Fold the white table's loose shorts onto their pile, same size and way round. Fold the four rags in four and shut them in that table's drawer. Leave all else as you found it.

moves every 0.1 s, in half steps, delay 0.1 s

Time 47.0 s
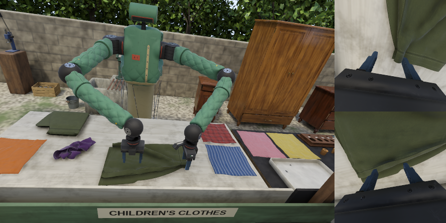C529 R477669410499600500600501510071e376583481 L550677423500600500487500599068e607572526

hold
L496494506500498500500
R500496504 L490492520500492500500
R502496506 L480488536500484500500
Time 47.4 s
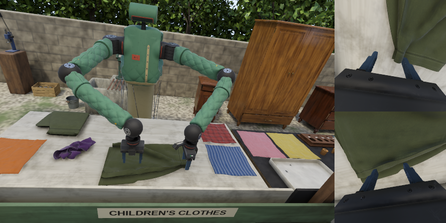C529 R477670410500600501600500510071e376583481 L550677423500600500485500599068e608572527

R506496506 L470484552500474500500e506498506
R506496506 L462480560500468500500e508494508
R506498508 L458482564500466500500e506496506
R506498508 L458486560500468500500e502500502
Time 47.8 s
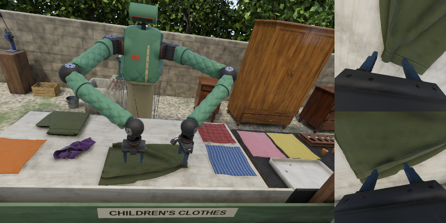C529 R479669411500600501600500510071e376583481 L544674433500600500468500595068e612570530

R508500508 L458486556502468500500
R508500506 L456486552502468500500
R508500506 L454488546500468500500
R508500508 L452490544500466500500
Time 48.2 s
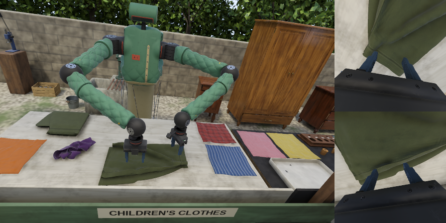C529 R481670412500600501600500510071e378584481 L534671446500600500444500583068e614568533

R506498510 L452492540500466500500e484508484
R506498508 L452494536500466500500e480508480
R506500508 L450496528500468500500e478510478
R508502508 L448498524500468500500e474514474
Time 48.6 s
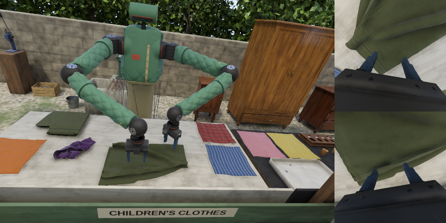C529 R483671413500600500600500510071e379584481 L524671454500600500424501566068e612568531

R508500506 L444498520500468500500e472514472
R508500508 L438498520502466500500e464516466
R508498508 L432498518502466500500e464516466
R508500510 L430500516500466500500e460516464
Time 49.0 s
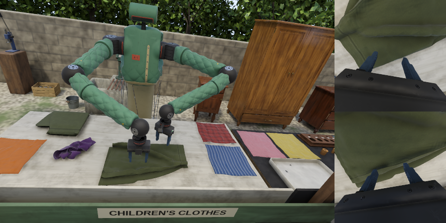C529 R485671414500600501600500510071e380584481 L514671458500600500412500548068e609569527

R506504510 L430504516500468500500e458520464
R506502508 L434502512500468500500e456518464
R508506508 L436506512500466500500
R508508508e528510500 L442504508500468500500
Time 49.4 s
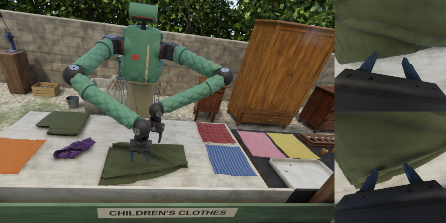C529 R487673416500600501600500510071e382585481 L497672461500600500402500521068e599572519

R506510506 L448506506500466500500
R504512506 L458510504498468500500
R502526506 L468528502498476500500
R502540506 L476546502500484500500
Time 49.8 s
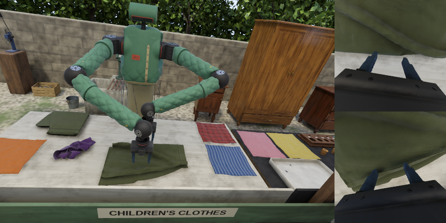C529 R489676417500600500600500510071e384587481 L487675462500600500400500497068e592576515

R500544504 L486550500500490500500
R500538502 L490544500500494500500e478530490
R500520502 L494524502
hold
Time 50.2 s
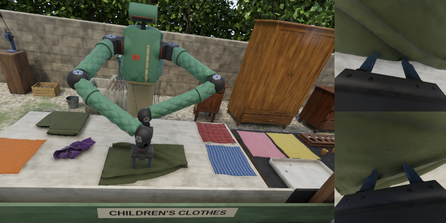C529 R489685417500600501600500510071e386591482 L485684461500600500400500490068e589581514

L498496502
hold
hold
R498500502 L498500502
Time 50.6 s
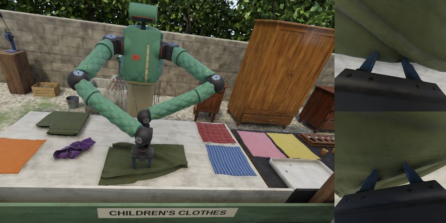C529 R489686417500600500600500510071e386592482 L485685461500600500400500490068e589582513

R498502502 L498502502
R498504502 L498504502
R498502502 L498506502
R498504502 L498508502
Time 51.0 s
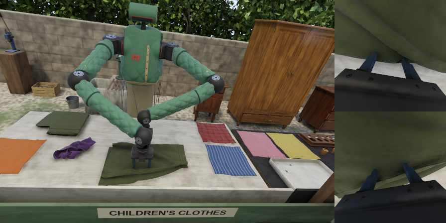C529 R489687417500600501600500510071e386593482 L485687461500600500400500490068e589583513

R498504502 L498506502
R498502502 L498504502
R498500502498500500497 L498504502
R498500502500500500509 L498504502
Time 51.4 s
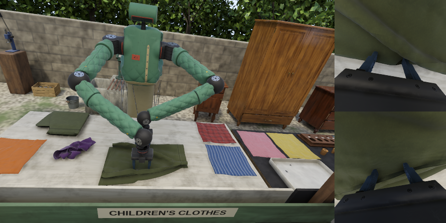C529 R489688417500600500600500510071e386593482 L485688461501600500400501490068e588583513

hold
R498498500500500500500
hold
hold
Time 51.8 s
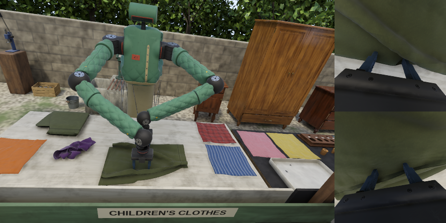C529 R489688417500600500600500510070e387594482 L485688461501600500400501490068e588583513

hold
R498498498
R500498492
R500498486
R500498482
R500498482
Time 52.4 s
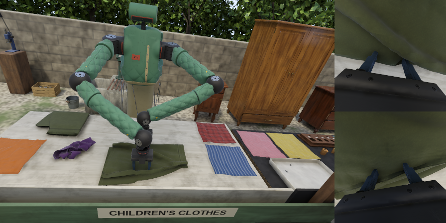C529 R490688415500600501600500510070e389594482 L485688461501600500400501490068e588583513

R500498482e536506500
R500498482
R500496480
R500498482
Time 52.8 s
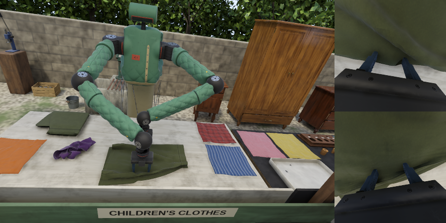C529 R490688410500600501600500510070e392593482 L485688461501600500400501490068e588583513

R500498482
R500498482
R500498484
R500498486
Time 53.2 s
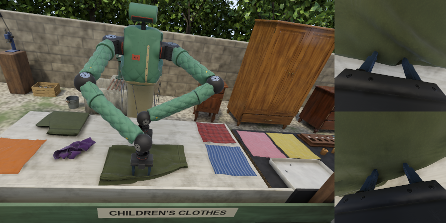C529 R490688406500600501600500510070e395594482 L485688461501600500400501490068e588583513

R498498490
hold
R498498500
hold
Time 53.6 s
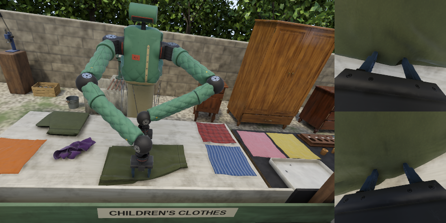C529 R491688404500600500600500510070e397594482 L485688461501600500400501490068e588583513

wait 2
R498502502 L498504502
R498504502
hold
R498504502500500500493 L498506502500500502495
hold
L498504502
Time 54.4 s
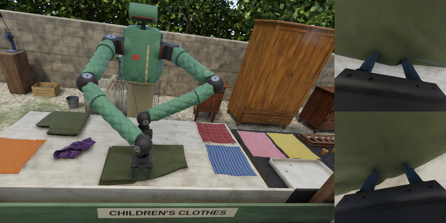C529 R491689404500600501600500510070e397595482 L485688461501600500400501490068e588584513

hold
R496504502498500500495 L496504504498500502495
hold
R498502502500500500500
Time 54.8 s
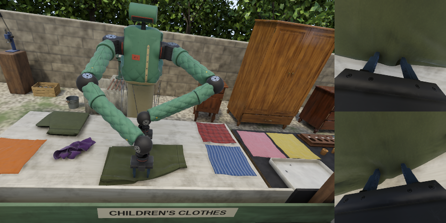C529 R491689404500600500600500510059e397594482 L485688461501600500400501490059e588584513

R498502502500500500495 L498502502500500502495
hold
hold
hold
